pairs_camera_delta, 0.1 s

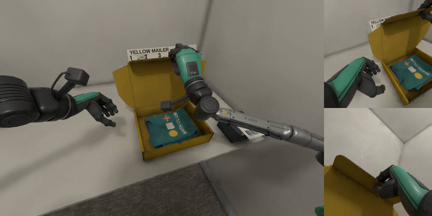R 38 -176 426, -29 -48 83, -6 -86 -51, 0, tips 15 43 122, 22 55 125, 5 56 124, -12 56 122, -28 59 109. L -161 29 393, 44 59 67, 21 66 -72, 41, tips 15 -19 124, 21 -75 125, 4 -75 125, -13 -75 122, -27 -77 110. Base. Head -9 34. Camera 477, 2 -73 -68

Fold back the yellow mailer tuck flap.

R: position x=-2 y=+4 z=+6 rotation rx=+0.5 ry=-0.3 rz=+0.4 thumb thumb_x=+1 thumb_y=+13 thumb_z=-5 index index_x=-1 index_y=-13 index_z=-5 middle middle_x=+0 middle_y=-5 middle_z=-2 ring ring_x=+0 ring_y=-5 ring_z=-2 little little_x=+1 little_y=-3 little_z=+0 | L: position x=-1 y=+0 z=+1 rotation rx=-0.1 ry=+0.0 rz=+0.0 grip=+1 thumb thumb_x=-1 thumb_y=-1 thumb_z=+0 index index_x=+0 index_y=+0 index_z=+0 middle middle_x=+0 middle_y=+0 middle_z=+0 ring ring_x=+0 ring_y=+0 ring_z=+0 little little_x=+0 little_y=+0 little_z=+0 | base forward=+0 left=+0 turn_left=+0.0
